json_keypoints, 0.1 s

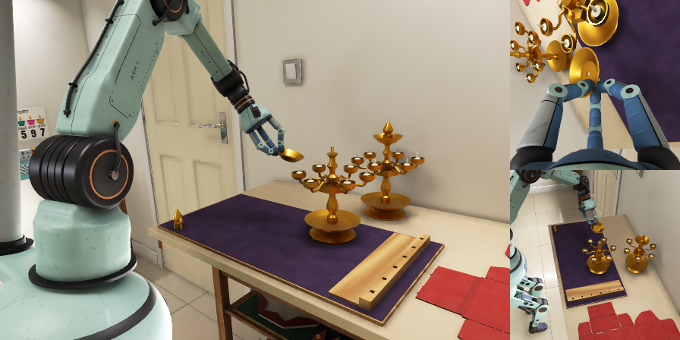R 516 -19 217, 16 -55 -82, -23 79 -57, 0, tips 0 -10 146, 6 4 143, -6 4 144. Base. Camera -299 -571 418, 76 60 -25, 60 -79 -6
{"arm": {"points": [497.5, 47.0, 315.5, 518.5, -27.3, 223.1, 514.0, -11.5, 211.5], "thumb": [0.0, -9.8, 145.6], "index": [5.6, 4.2, 143.3], "middle": [-6.0, 4.1, 143.9]}, "base": [0.0, 0.0, 0.000]}

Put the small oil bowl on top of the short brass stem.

{"arm": {"points": [488.8, 5.3, 339.3, 512.9, -79.2, 256.9, 508.9, -64.9, 243.5], "thumb": [0.0, 1.2, 139.0], "index": [-3.7, -1.9, 136.7], "middle": [4.9, -2.5, 136.1]}, "base": [0.1, 0.0, 0.000]}
